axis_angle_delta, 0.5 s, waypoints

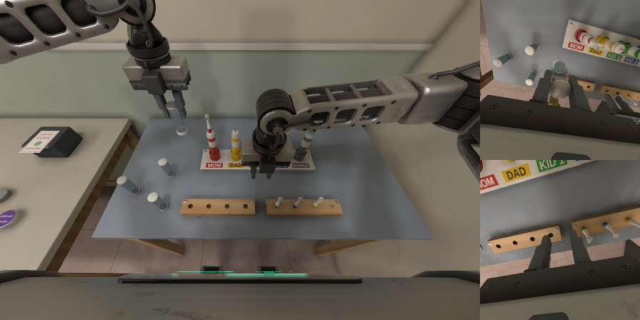R 341 -59 150, 0 0 -100, -1 -100 0, 32. L 445 164 277, 0 0 -100, 0 -100 0, 29. Base. Head 0 54. Camera 113 0 536, 58 0 -81, 0 -100 0

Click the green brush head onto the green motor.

right position: -4.4 -5.7 -2.5; rotation: -0.54 0.84 0.04 0.3
left position: 5.4 -6.1 3.2; rotation: -0.19 -0.98 -0.02 0.3; gripper: 2.3
base: 0.0 0.0 0.0
